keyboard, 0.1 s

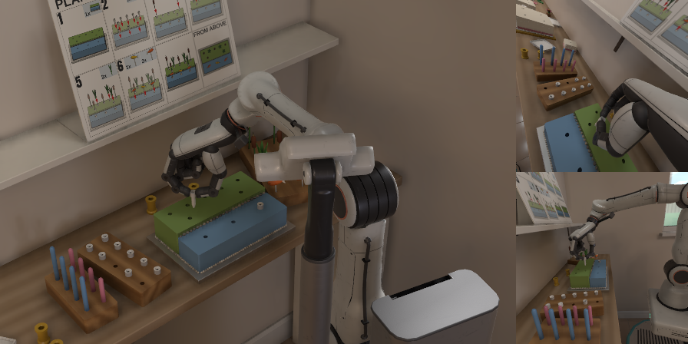R -147 1159 1532, -7 99 -10, -98 -5 20, 0, tips 25 51 154, 26 81 156, 9 64 89, -15 61 80, -32 60 72. Base. Camera 1292, 0 58 81, 100 0 0

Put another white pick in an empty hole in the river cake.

> d17 f1 w16 x1
